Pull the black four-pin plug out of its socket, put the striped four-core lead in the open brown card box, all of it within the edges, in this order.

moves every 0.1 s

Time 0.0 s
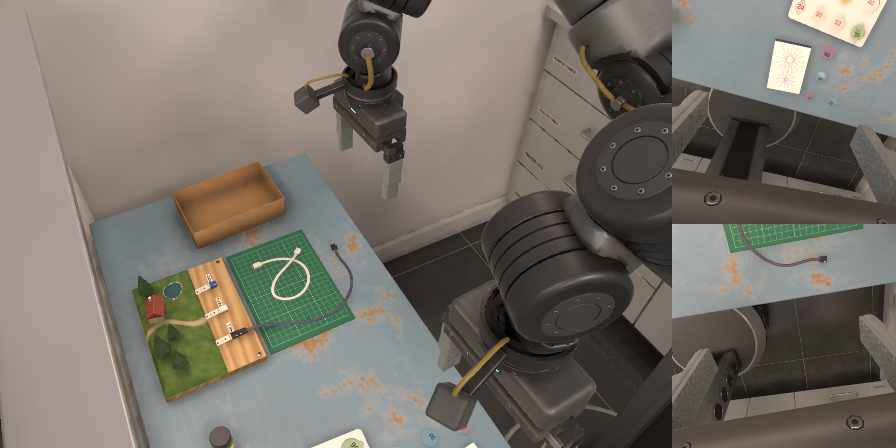C548 R507642404500600500450500587110e537545451 L531626304500600500450500587110e585533273

hold
R500502500 L500502500
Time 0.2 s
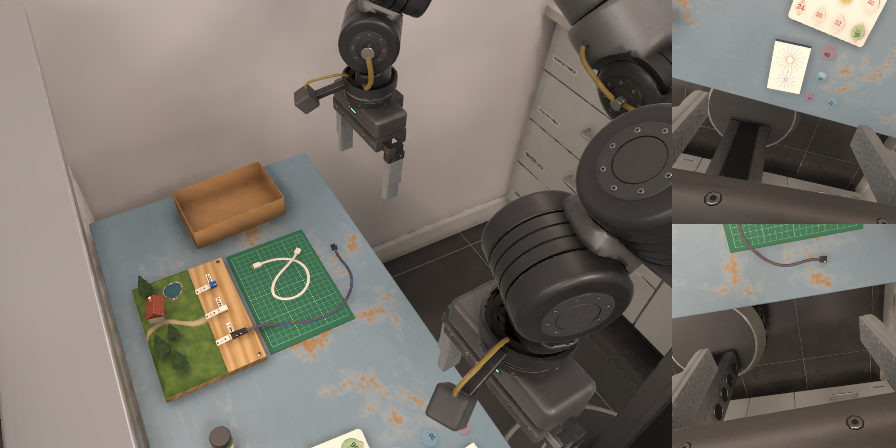C548 R507642404500600500450500587110e537545451 L531626304500600500450500587110e585533273

R500508500e500509500 L500508500e500509500
R500517500e500517500 L500517500e500518500
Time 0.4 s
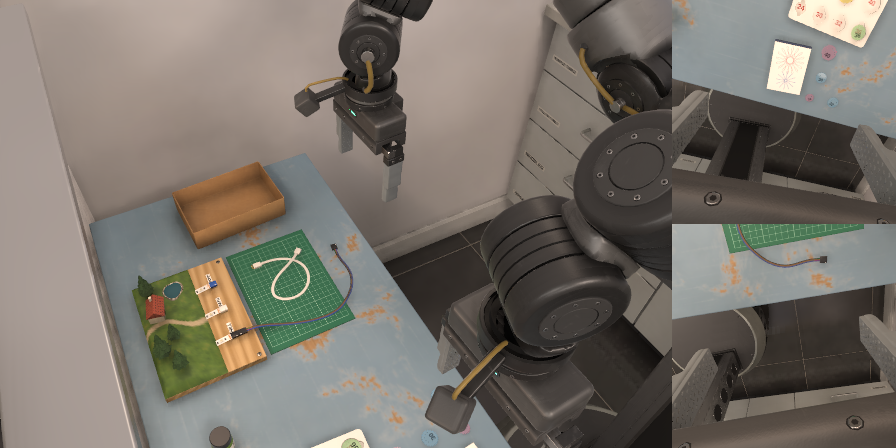C548 R507644404500600500450500587110e536546451 L531629304500600500450500587110e585534273

R500525500e499524500 L500525500e500524500
R500527500e498525500 L500527500e498525499
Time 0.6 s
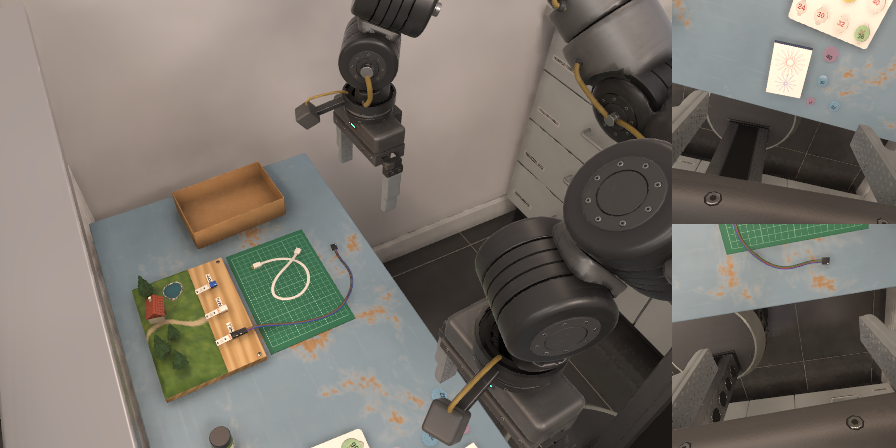C548 R507648404500600500450500587110e536551451 L531633304500600500450500587110e585539273

R500526500e498525500 L500526500e498524499
R500523500e499523500 L500524500e499523500
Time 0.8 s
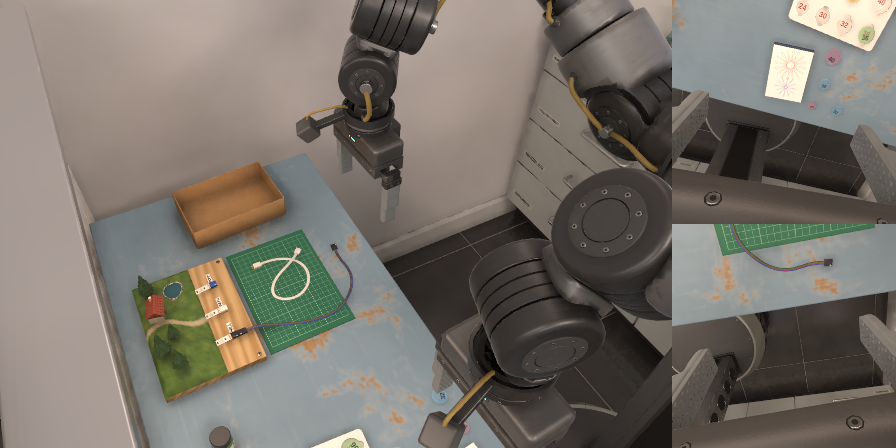C548 R507655404500600500450500587110e536556451 L530639304500600500450500587110e584544272

R500521499e500522500 L501521500e501521500
R501522500e500522500 L501522500e501522500
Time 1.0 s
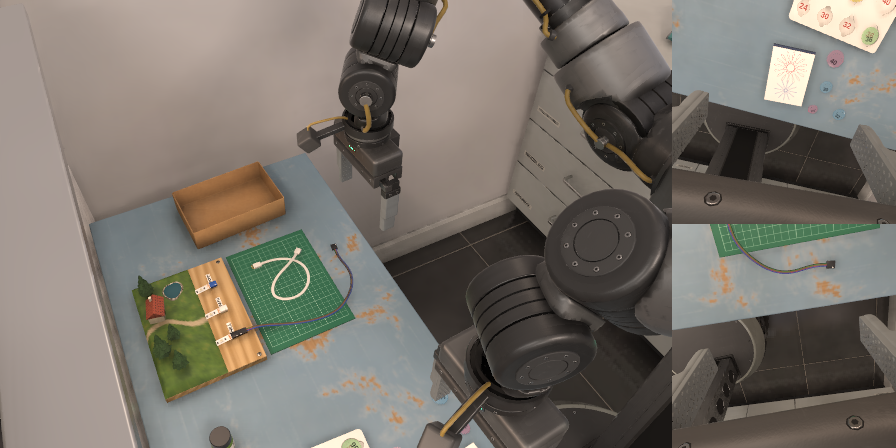C548 R507659404500600500450500587110e536560451 L531644304500600500450500587110e584548272

R501521500e501521500 L500520499e501521500
R500515500e504518500 L500516499e503519501
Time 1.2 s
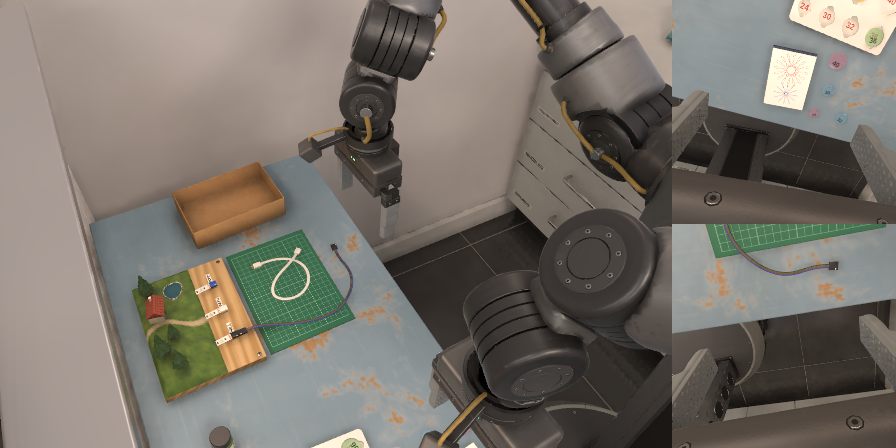C548 R507663404500600500450500587110e536564451 L531648304500600500450500587110e584552272

R500507500e504511500 Le503511501
hold
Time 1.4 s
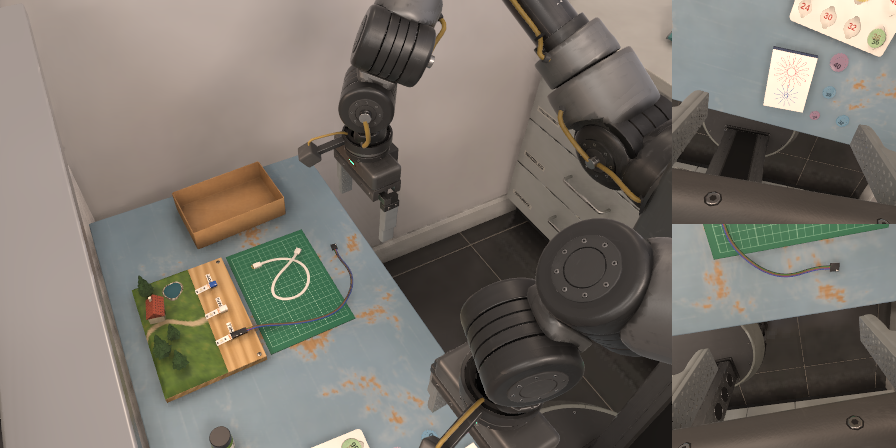C548 R507664404500600500450500587110e537567451 L531649304500600500450500587110e585555273

hold
hold
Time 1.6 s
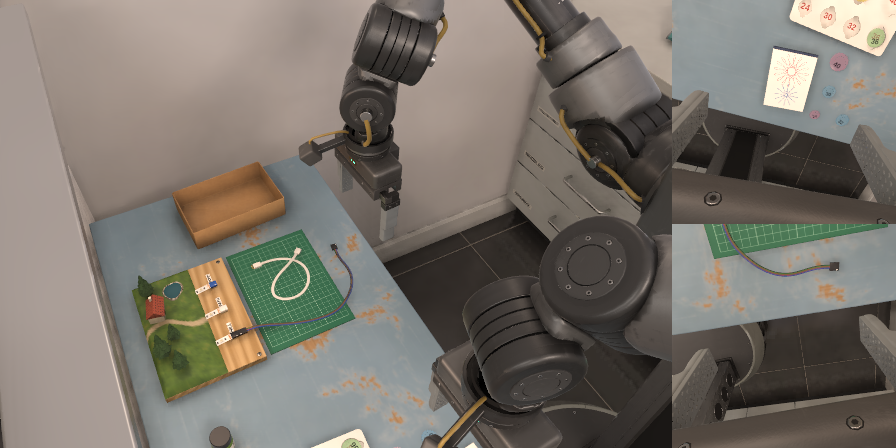C548 R507664404500600500450500587110e537567451 L531649304500600500450500587110e585555273

hold
hold
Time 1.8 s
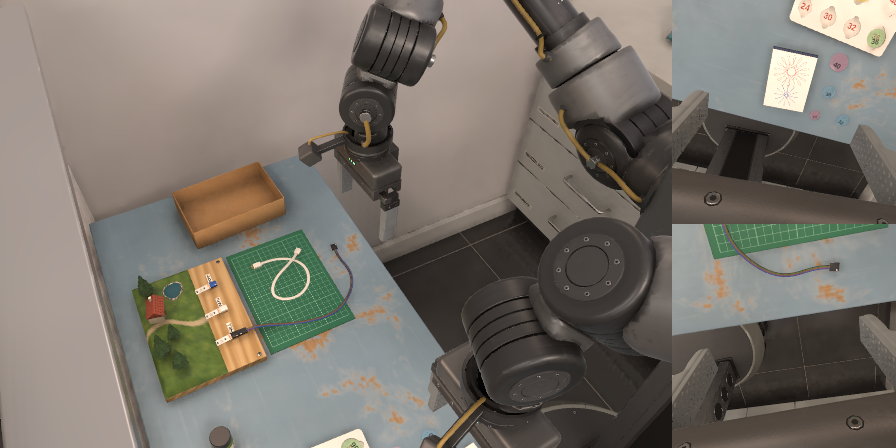C548 R507664404500600500450500587110e537567451 L531649304500600500450500587110e585555273

R494503495500500501460
R486506489499500502460
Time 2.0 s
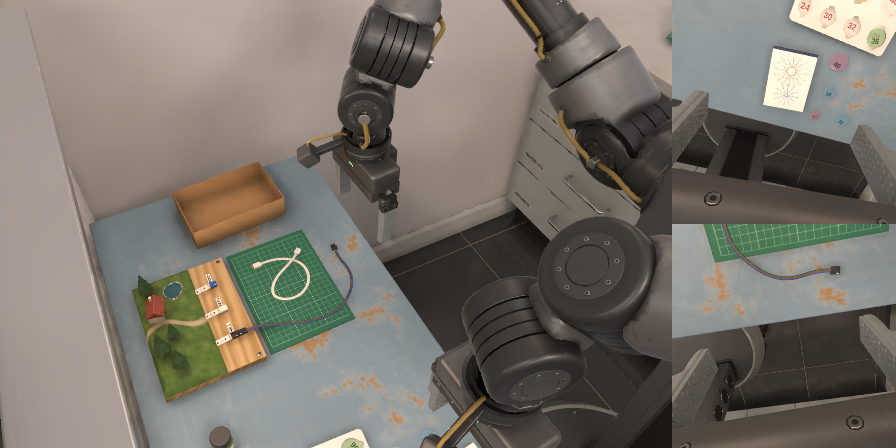C548 R506665403499600500450500587110e536567450 L531649304500600500450500587110e585555273

R474511481498501503460
R464515475498501504460
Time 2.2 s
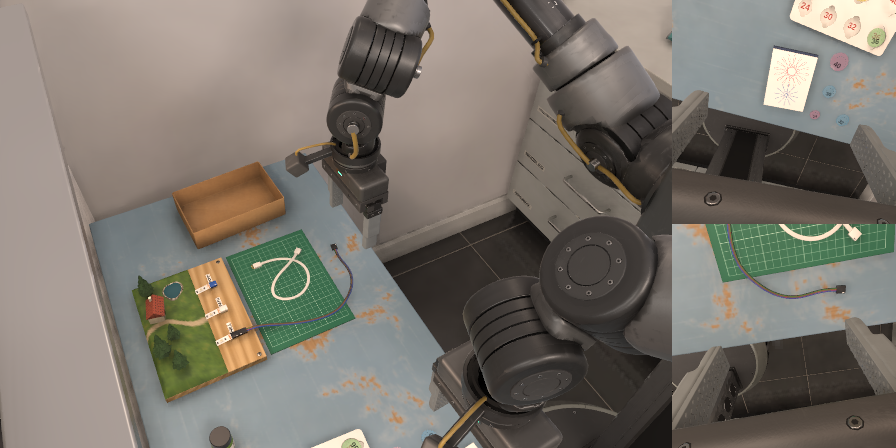C548 R500667399497600498451500587083e532568447 L531649304500600500450500587110e585555273

R458518472497502505460
R457520470497502505460
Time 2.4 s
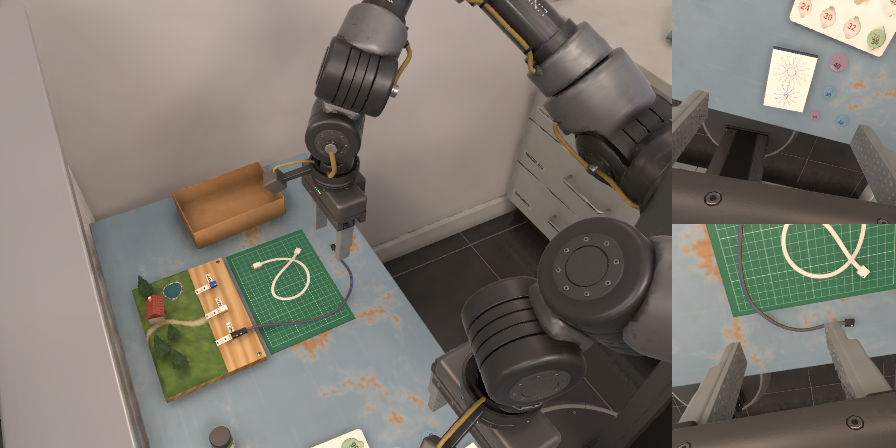C548 R491671393494600497452500588054e526569441 L531649304500600500450500587110e585555273

R458521470497501505466
R458523470497501506500
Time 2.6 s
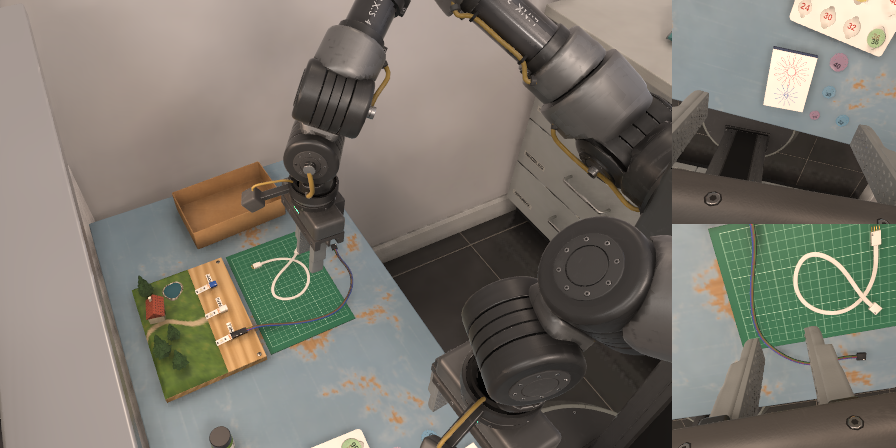C548 R483675387491600495453500588027e520571434 L531649304500600500450500587110e585555273

R458525471497501506500
R459527472497501505500
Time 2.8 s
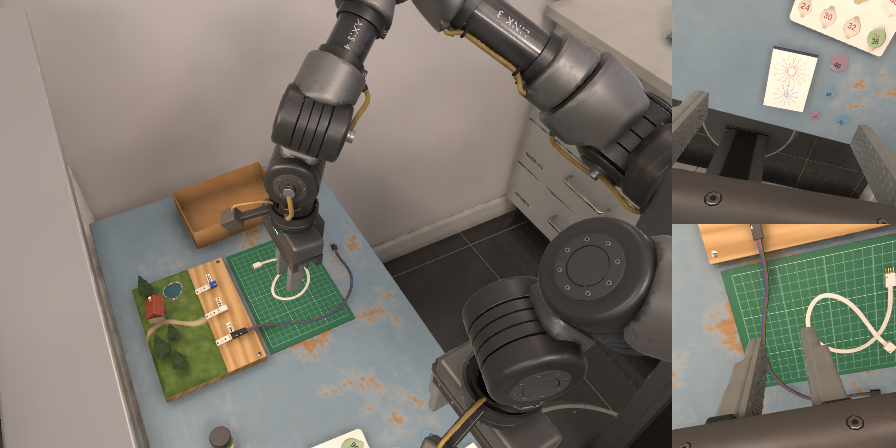C548 R474681381488599494454500589027e515574428 L531649304500600500450500587110e585555273

R462529474497501505500
R466529477497501505500
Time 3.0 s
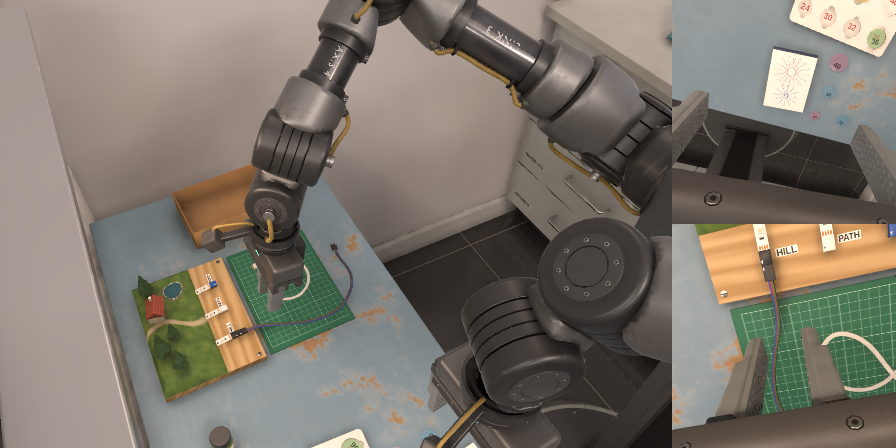C548 R467687376485599492454500589027e510578422 L531649304500600500450500587110e585555273

R474525482498501504500
R482518488499501503500
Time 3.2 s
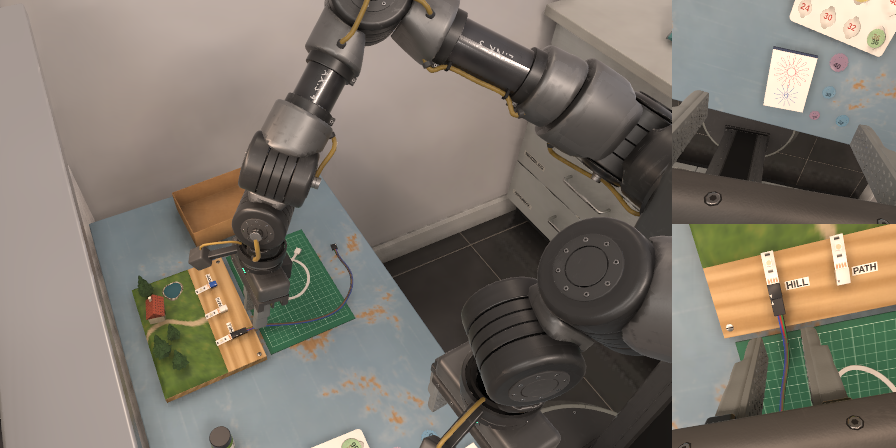C548 R462692373483598492455500589027e506583417 L531649304500600500450500587110e585555273

R491509493
R497503498499500501500
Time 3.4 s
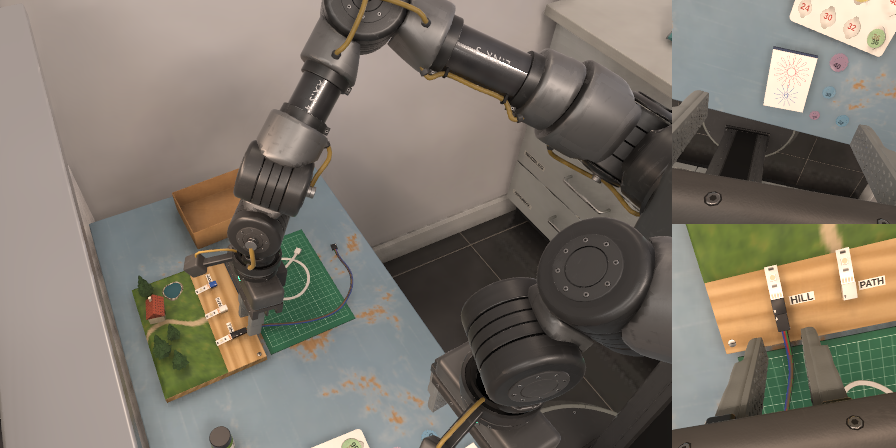C548 R461693372482598491455500589027e505585415 L531649304500600500450500587110e585555273

hold
hold
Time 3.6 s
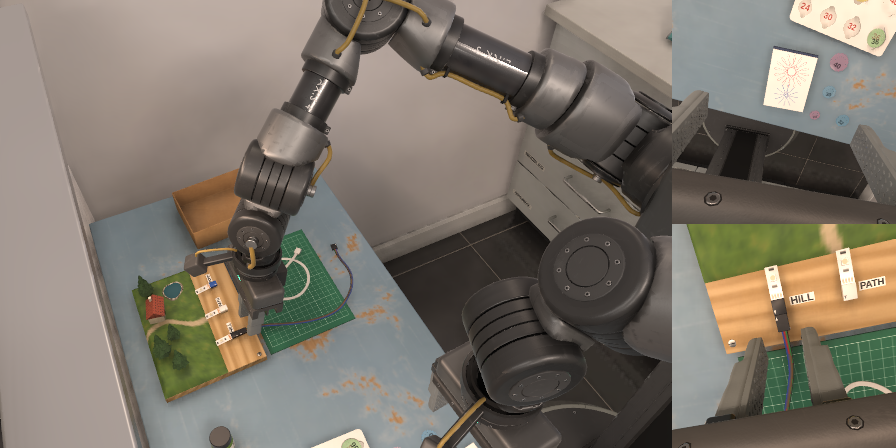C548 R461693372482598491455500589027e505585415 L531649304500600500450500587110e585555273

hold
R499503499
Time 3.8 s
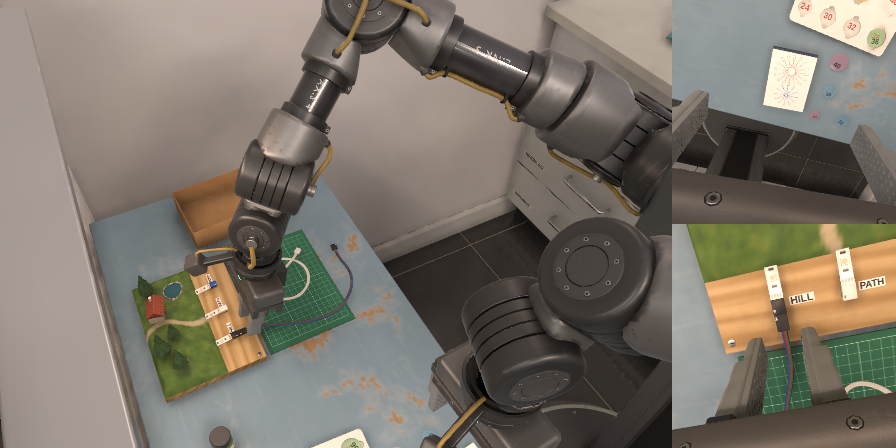C548 R461693372482598491455500589027e505585415 L531649304500600500450500587110e585555273

R497505499
R496508499500501500500
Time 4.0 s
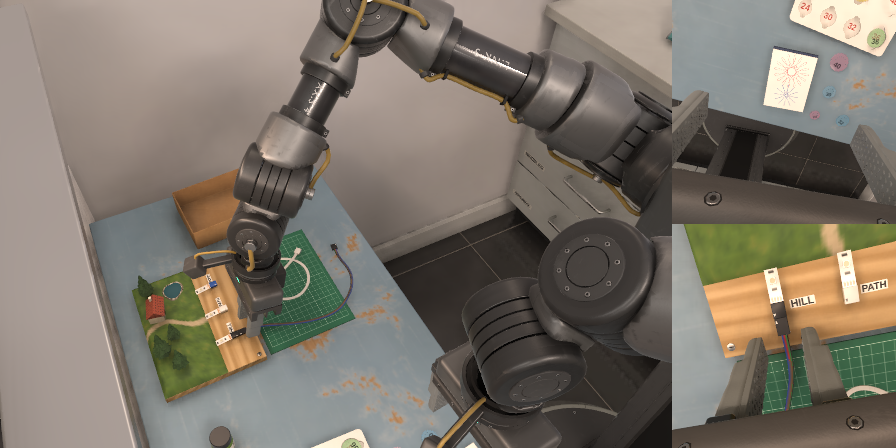C548 R460695372482598491455500589027e504586415 L531649304500600500450500587110e585555273

R496508499
R497507499
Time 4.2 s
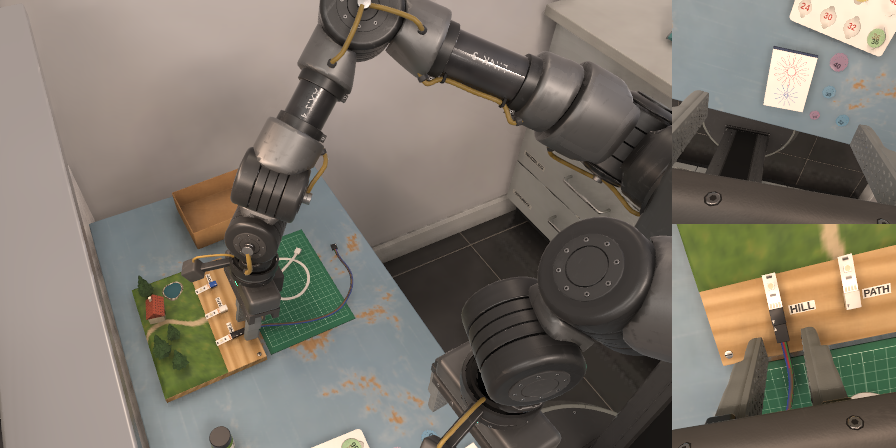C548 R459696372482598491456500590027e504587414 L531649304500600500450500587110e585555273

R498505499
R500503499
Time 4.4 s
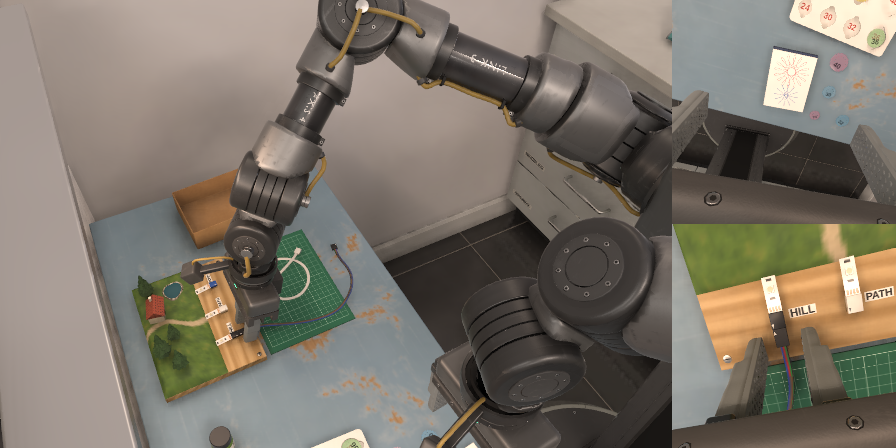C548 R459697371482598491456500590027e503588413 L531649304500600500450500587110e585555273

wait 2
R500500500
R500500500500500501473
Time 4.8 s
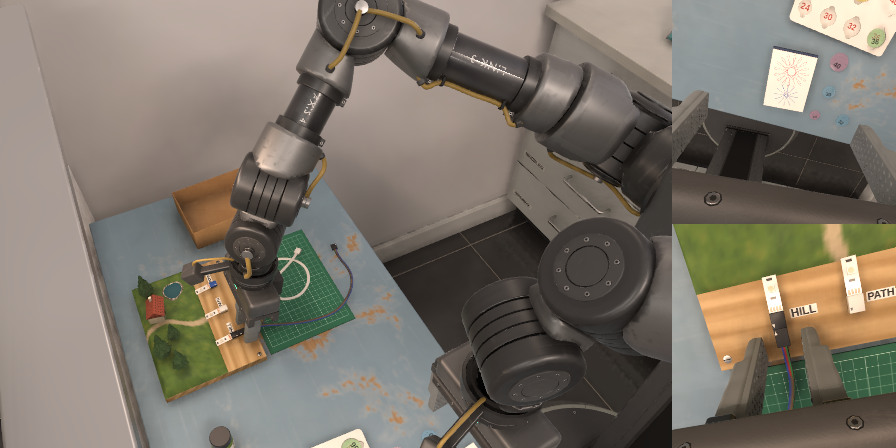C548 R459698371482598491456500590027e503588413 L531649304500600500450500587110e585555273

hold
hold
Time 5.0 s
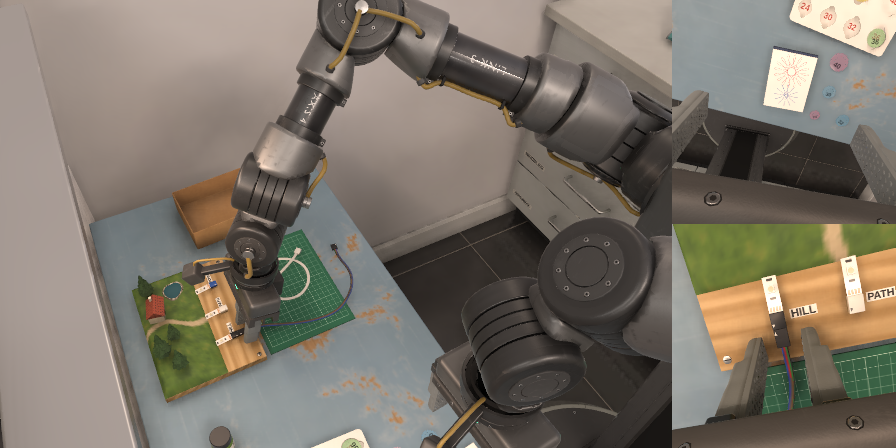C548 R459698371481598491456500590023e503588413 L531649304500600500450500587110e585555273

hold
hold
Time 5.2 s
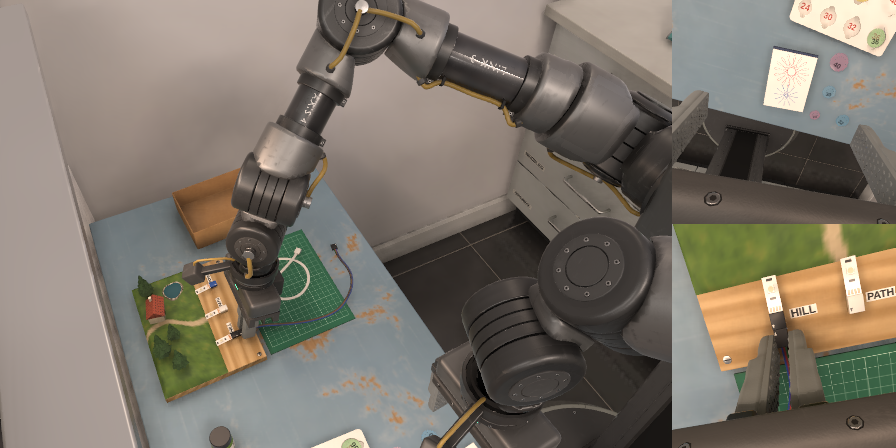C548 R459698371481598491456500590009e503588413 L531649304500600500450500587110e585555273

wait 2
R501500500
R502500501
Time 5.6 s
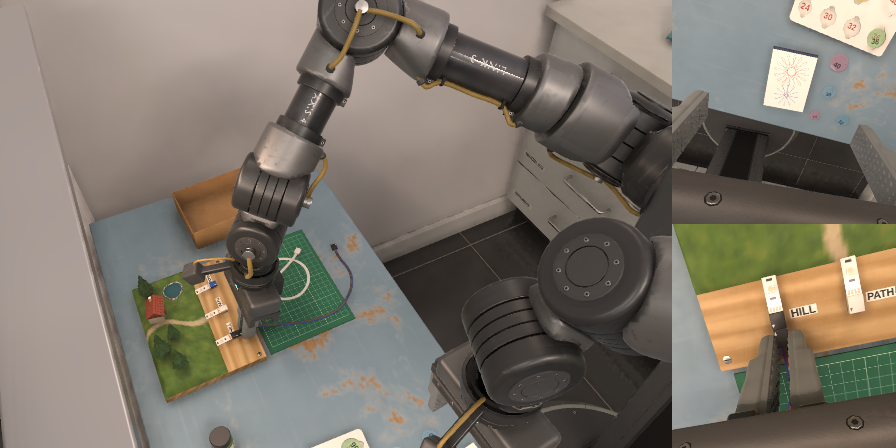C548 R459698371481598491456500590009e503588413 L531649304500600500450500587110e585555273

R504500502
R507499503
